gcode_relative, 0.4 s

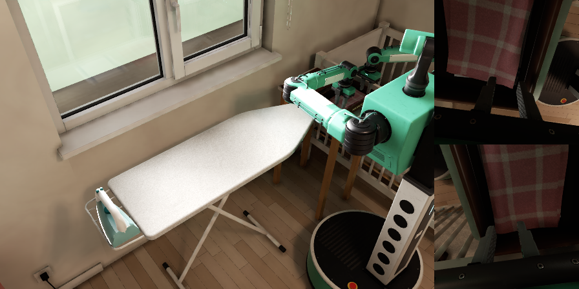R 481 -389 64, 0 0 -100, 100 1 0, 32. L 478 -188 62, 0 0 -100, -100 0 0, 32. Base. Camera -525 1293 1356, 60 -42 -68, -59 -81 -3

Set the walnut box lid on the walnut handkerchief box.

T1 G91 G1 X4.5 Y7.8 Z75.9
T2 G91 G1 X-2.9 Y14.8 Z77.4
